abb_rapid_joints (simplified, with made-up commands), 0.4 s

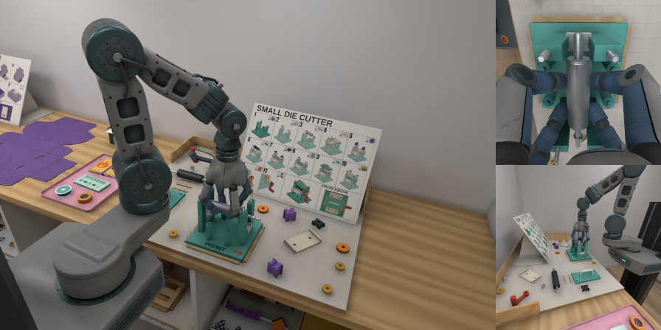R joints 2 37 -12 146 0 46 4, 390 -134 119, 0 0 -100, 74 -68 -1, 40, tips 0 -30 156, 30 0 157, 0 29 157, -30 0 156. Torso joints 578. Base. Camera -269 -471 711, 78 33 -52, 42 -91 5
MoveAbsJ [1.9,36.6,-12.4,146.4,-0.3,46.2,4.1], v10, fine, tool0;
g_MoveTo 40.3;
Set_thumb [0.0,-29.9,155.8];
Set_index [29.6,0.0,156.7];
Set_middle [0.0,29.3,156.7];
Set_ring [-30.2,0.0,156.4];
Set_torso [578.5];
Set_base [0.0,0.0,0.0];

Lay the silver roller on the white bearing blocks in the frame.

MoveAbsJ [-3.4,44.7,-6.2,146.4,0.0,39.8,1.2], v100, fine, tool0;
g_MoveTo 25.8;
Set_thumb [0.0,-13.0,148.4];
Set_index [0.7,0.0,141.7];
Set_middle [0.0,0.1,142.1];
Set_ring [-2.2,0.0,142.7];
